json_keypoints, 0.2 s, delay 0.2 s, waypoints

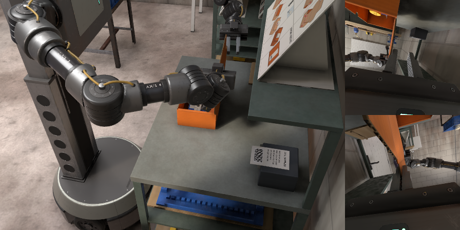R 622 -104 1054, -3 95 -31, -100 -3 0, 2. L 641 130 984, 12 -94 -31, 99 13 0, 24. Base. Camera 734 -1055 1725, -21 71 -67, 97 25 -4
{"right": {"points": [625.4, -218.3, 1091.5, 633.2, -104.1, 1054.0, 611.2, -104.7, 1054.0]}, "left": {"points": [626.2, 242.8, 1021.9, 663.0, 132.8, 984.1, 619.1, 127.0, 984.3]}, "base": [0.0, 0.0, 0.000]}

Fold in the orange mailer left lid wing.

{"right": {"points": [625.9, -218.6, 1091.4, 632.4, -104.4, 1053.8, 612.4, -105.1, 1053.7]}, "left": {"points": [607.4, 206.9, 1021.7, 648.6, 94.0, 983.8, 571.9, 92.1, 984.0]}, "base": [0.7, 0.0, 0.000]}
